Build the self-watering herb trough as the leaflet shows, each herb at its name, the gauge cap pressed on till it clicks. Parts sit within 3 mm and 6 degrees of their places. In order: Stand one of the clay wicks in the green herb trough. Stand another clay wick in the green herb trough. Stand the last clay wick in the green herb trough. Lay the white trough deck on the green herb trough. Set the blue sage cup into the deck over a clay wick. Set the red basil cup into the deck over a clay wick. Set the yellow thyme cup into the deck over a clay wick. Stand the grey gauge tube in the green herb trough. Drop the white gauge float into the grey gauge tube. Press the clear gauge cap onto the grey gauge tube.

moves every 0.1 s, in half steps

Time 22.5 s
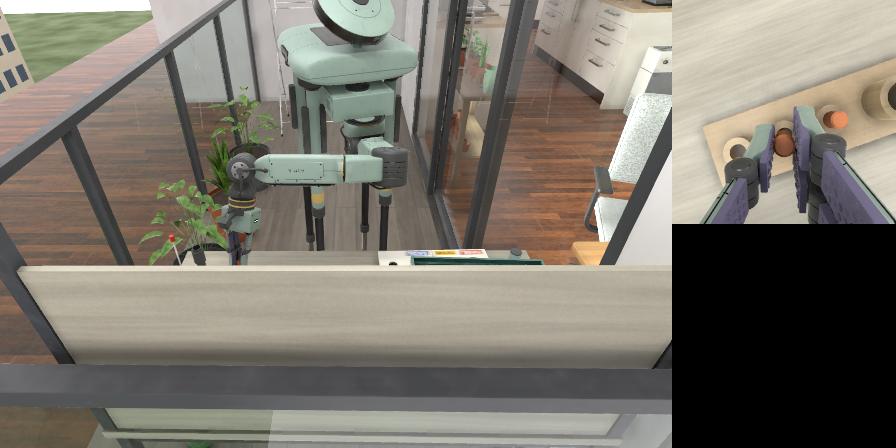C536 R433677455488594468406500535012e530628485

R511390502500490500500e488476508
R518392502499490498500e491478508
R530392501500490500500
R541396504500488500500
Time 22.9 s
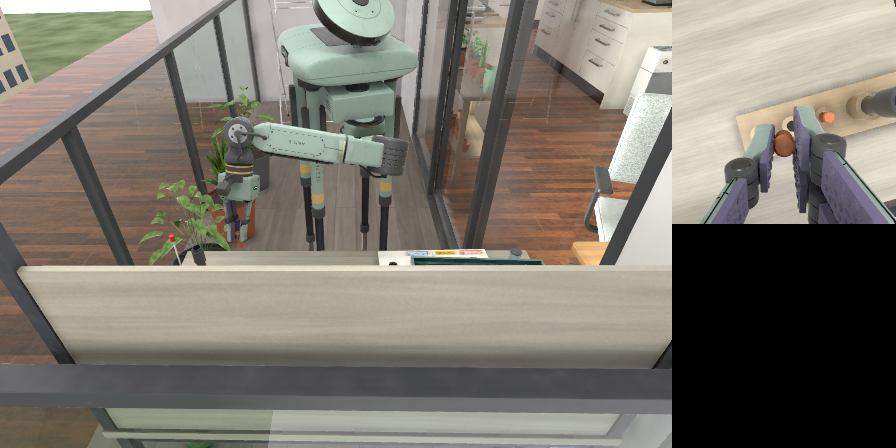C536 R437654455490594467404500528012e530621488

R559410506502488499500
R575424507501490497500
R590448509499490498500
R602468508500488500500
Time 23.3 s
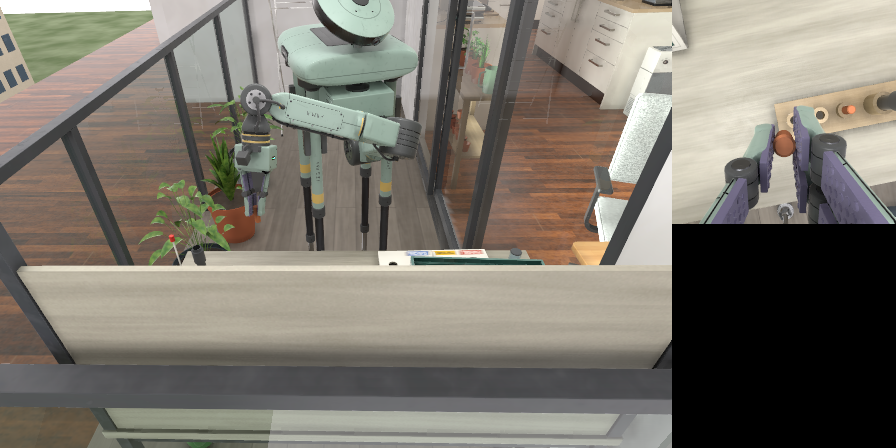C536 R452638457493594466402500521012e539614493

R609490508502488499500e589510524
R613506506502490499500e589522524
R613518506502490499500e595516537
R609524504502488499500e591514545
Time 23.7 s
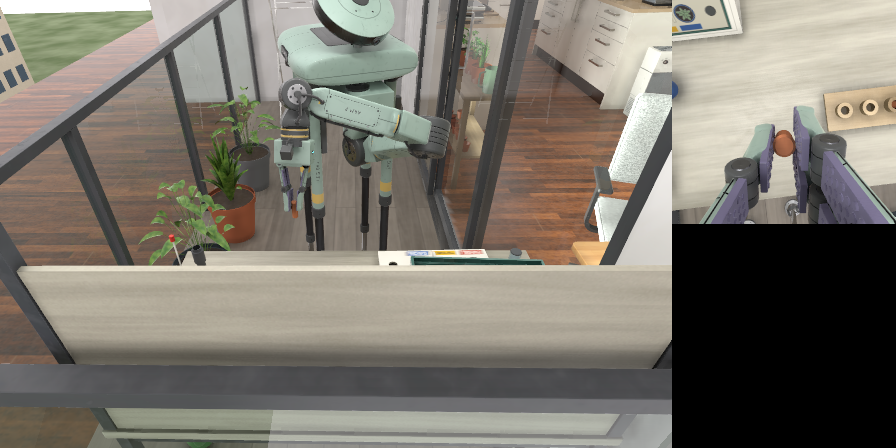C536 R472637458494594465401499514012e559617500

R610526503502488499500e586522545
R611528500502490499500e582534543
R610528495502490499500e576536545
R608528492502488499500e570538547
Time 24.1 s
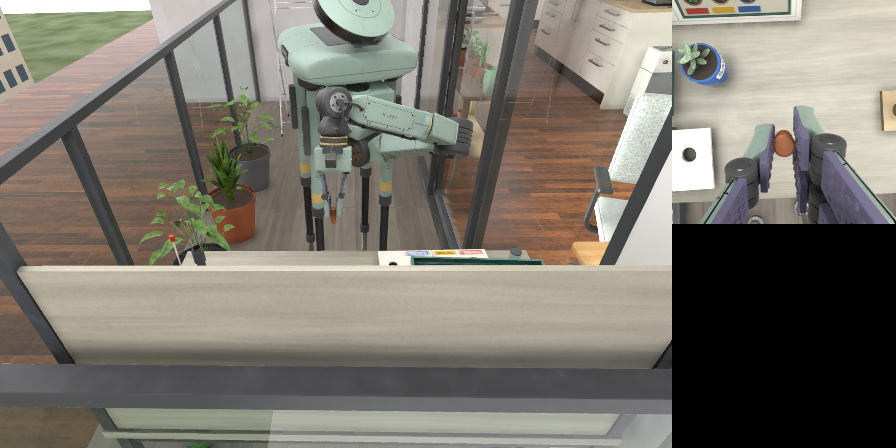C536 R498643458498594465400499506012e576623509

R609526489499488498500e568528558
R609526487499490498500e560522561
R609526482500490500500e554508570
R604526478502490499500e546502568
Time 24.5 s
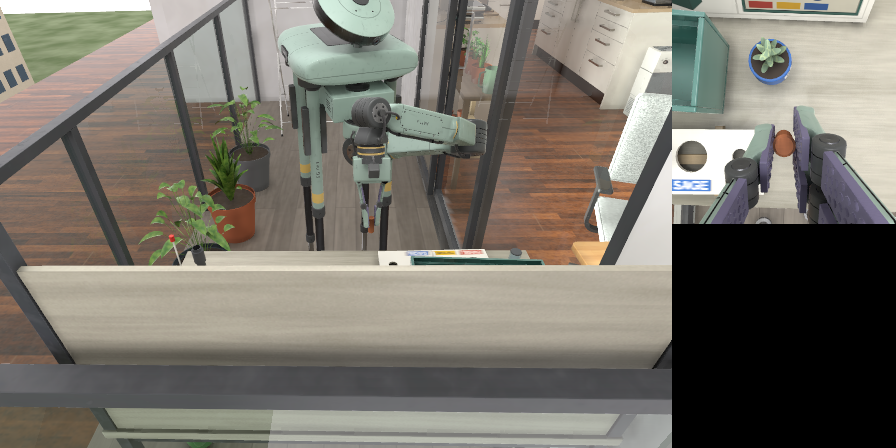C536 R518648456500594465400500499012e590628522

R606526474500488500500
R606526472500488500500
R607528469500488500500
R603526467499490498500
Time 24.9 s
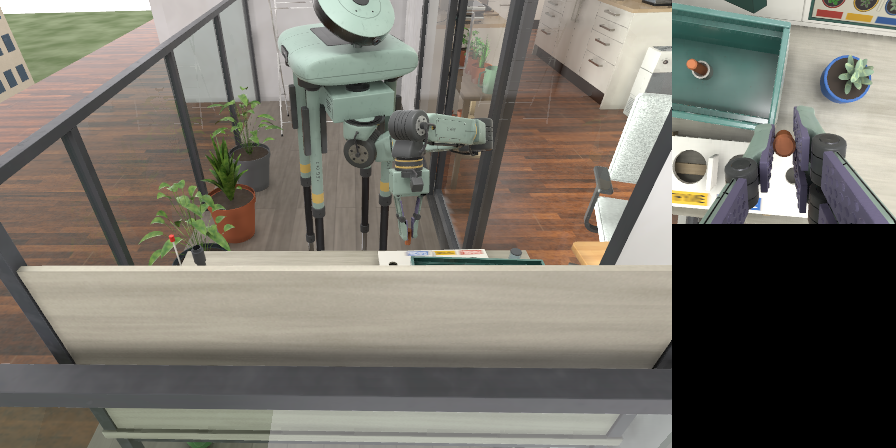C536 R543655450503594466401499490012e597632532

R602526465499490498500
R602526462499490498500
R601530461499488498500
R598532460499488498500
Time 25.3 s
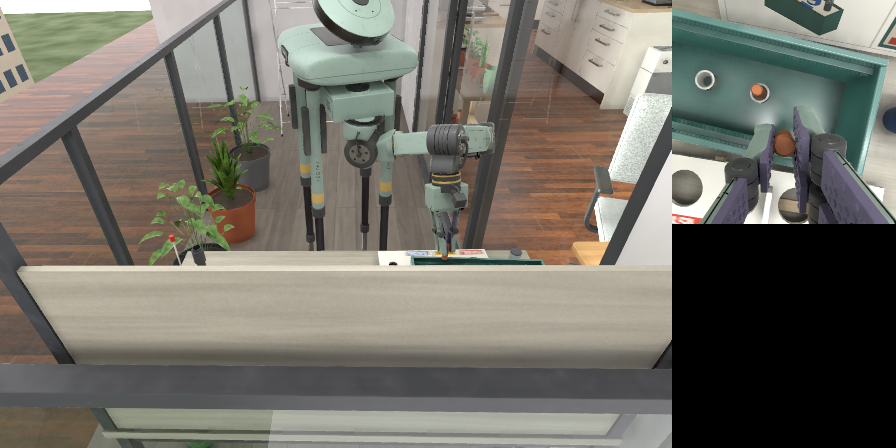C536 R562660443505594466401500484012e600637536

R597538461499490498500
R592544462499490498500
R585554465499490498500
R574566467500490500500
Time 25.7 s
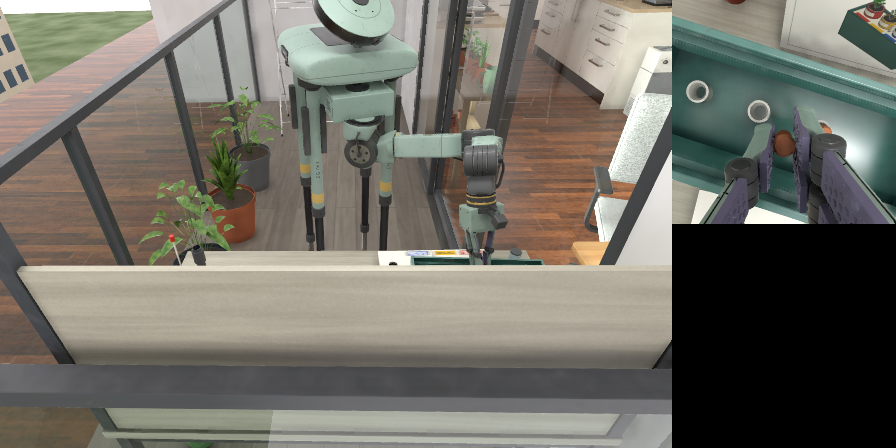C536 R584670434509594467403500475012e601642537

R545566477
R519558489497496499500
R503536498
hold
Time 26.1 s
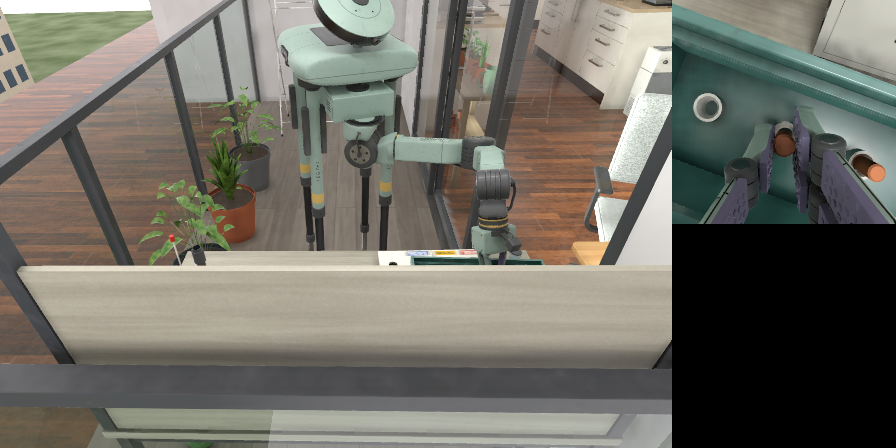C536 R590681431510594466404500472012e603648537

R497500499
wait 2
R500500500
R500506500
R500518500e501514497
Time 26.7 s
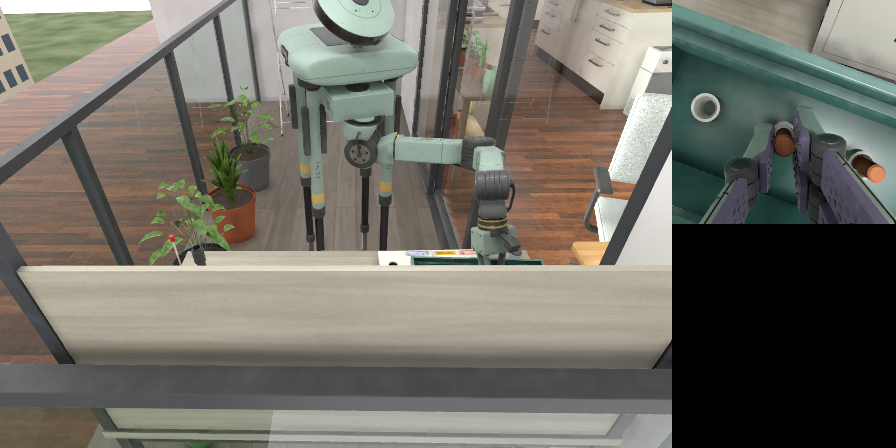C536 R590682431510594466404500472012e603648537

R500526500e502520499
R500526500
R500522500
R500520500
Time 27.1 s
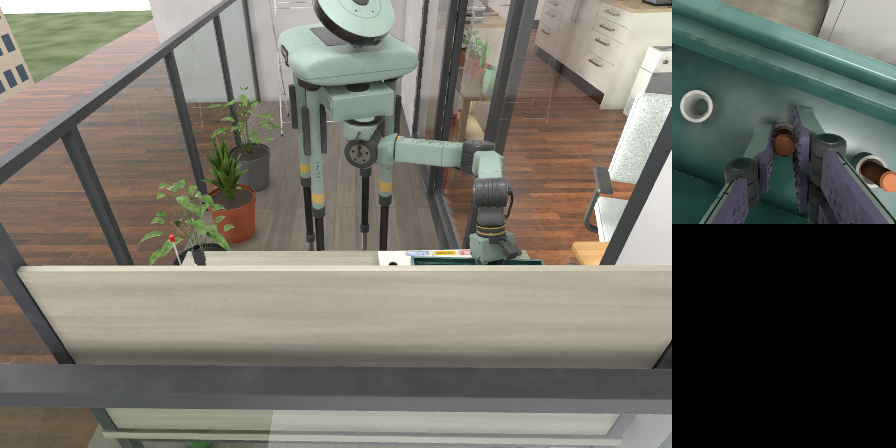C536 R590687431510594466404500472012e603652537

R500516500
R500508500
hold
hold
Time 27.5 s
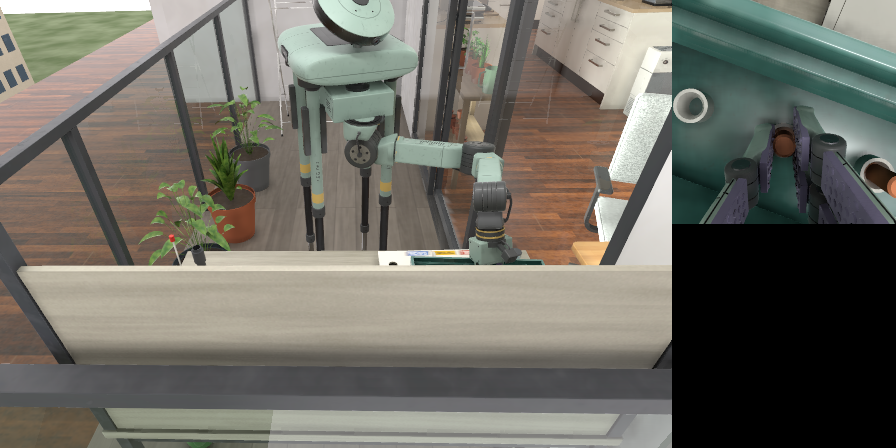C536 R590689431510594466404500472012e603653538

R500500500500500500511
hold
hold
hold
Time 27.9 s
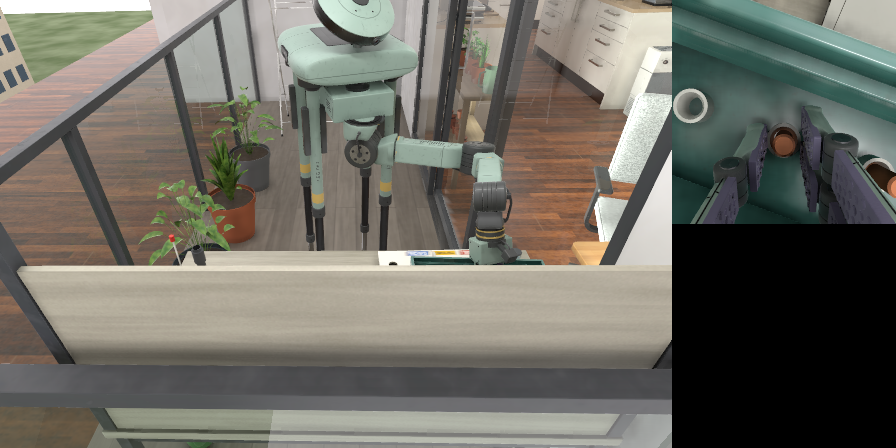C536 R590689431510594466404500472024e603653538

hold
hold
R500468500
R500434500500500500506
R492404503500502500500
